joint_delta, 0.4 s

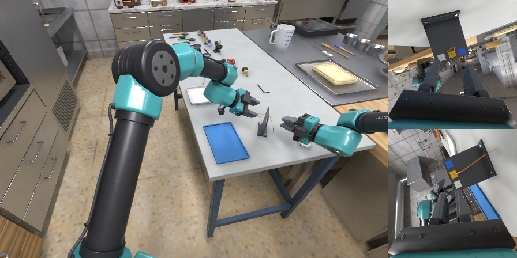R joints 8 38 95 87 49 -38, 688 -160 118, 55 81 -22, -25 -10 -96, 16. L joints -13 47 79 57 38 47, 726 -30 125, 30 -82 -49, 89 6 45, 46. Camera 48 24 625, 68 21 -70, 29 -96 0

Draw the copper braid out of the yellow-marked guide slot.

R508513500536511524500 L500516480484514488500
